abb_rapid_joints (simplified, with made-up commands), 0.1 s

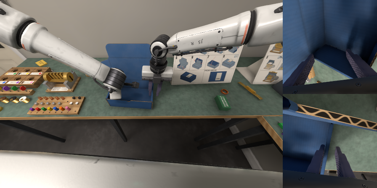R joints 109 12 -120 87 -68 67 -113, 470 -43 915, 0 -1 -100, -1 -100 1, 30. L joints 115 20 -135 118 -117 71 -153, 496 187 909, 53 31 -79, -80 -13 -58, 91. Torso joints 370. Base. Head 4 53. Camera 142 4 1331, 61 4 -79, 7 -100 0
T_ROB_R: MoveAbsJ [109.3,11.5,-120.1,87.5,-68.2,66.9,-113.3], v10, fine, tool0;
T_ROB_R: g_MoveTo 29.8;
T_ROB_L: MoveAbsJ [115.3,19.7,-134.6,117.7,-117.0,71.2,-152.8], v10, fine, tool0;
T_ROB_L: g_MoveTo 90.6;
Set_torso [370.1];
Set_base [0.0,0.0,0.0];
Set_head [3.9,52.7];

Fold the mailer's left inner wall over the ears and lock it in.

T_ROB_R: MoveAbsJ [111.0,11.7,-118.3,86.6,-66.4,69.7,-114.3], v150, fine, tool0;
T_ROB_L: MoveAbsJ [113.4,17.9,-133.0,112.7,-110.5,71.8,-153.2], v200, fine, tool0;
T_ROB_L: g_MoveTo 88.2;
Set_base [0.2,0.1,0.0];
Set_head [3.9,52.6];
